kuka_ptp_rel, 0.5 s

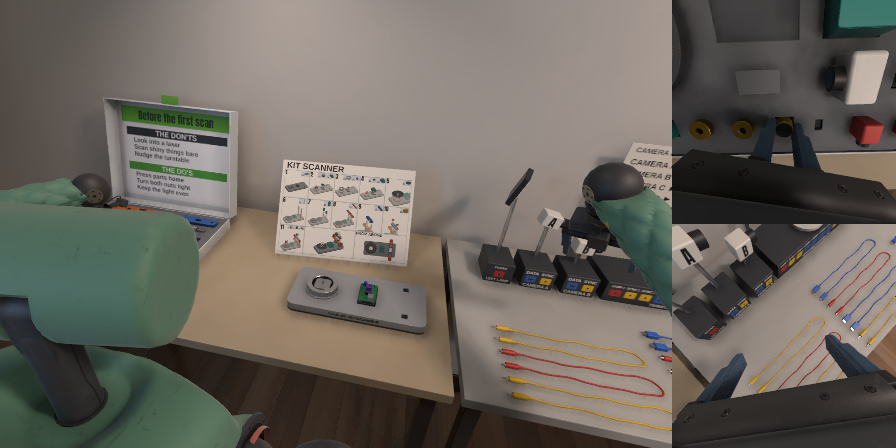R joints 115 85 -91 106 -108 101 -135, 653 -710 255, 32 -35 -88, -53 -84 14, 110. L joints 114 83 -110 121 94 -92 23, 590 500 45, 0 0 -100, -25 -97 0, 23. Torso joints 479. Base. Camera -105 -267 679, 85 16 -50, 21 -98 6

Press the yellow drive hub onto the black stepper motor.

L: PTP_REL {A1 1.20, A2 -1.56, A3 2.56, A4 0.12, A5 2.64, A6 -2.80, A7 2.81}
L: GRIP(15.2)
